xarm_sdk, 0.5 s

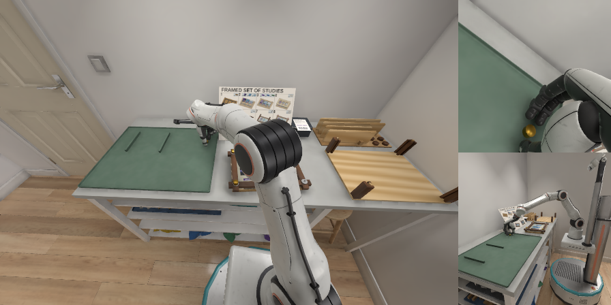R 679 401 25, 0 -1 -100, 99 11 0, 36, tips 21 38 176, 34 95 178, 9 95 178, -14 57 94, -30 56 85. Base. Camera 22 170 608, 70 10 -71, 15 -99 0
arm.set_servo_cartesian([678.6, 401.4, 25.0, -179.9, 0.4, 96.4])
arm.set_gripper_position(224)
arm.move_thumb(21.3, 37.9, 176.4)
arm.move_index(33.6, 94.9, 177.9)
arm.move_middle(9.0, 95.2, 177.8)
arm.move_ring(-13.9, 57.2, 94.2)
arm.move_little(-30.5, 55.5, 84.7)
base.move(0.0, 0.0, 0.0)

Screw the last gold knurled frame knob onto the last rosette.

arm.set_servo_cartesian([678.5, 401.1, 24.6, -179.9, 0.4, 96.3])
arm.set_gripper_position(170)
arm.move_thumb(21.3, 42.0, 176.3)
arm.move_index(33.6, 90.0, 177.9)
arm.move_middle(9.0, 90.2, 177.8)
arm.move_ring(-13.9, 57.2, 94.6)
arm.move_little(-30.1, 55.5, 85.3)
base.move(0.0, -0.1, 0.0)
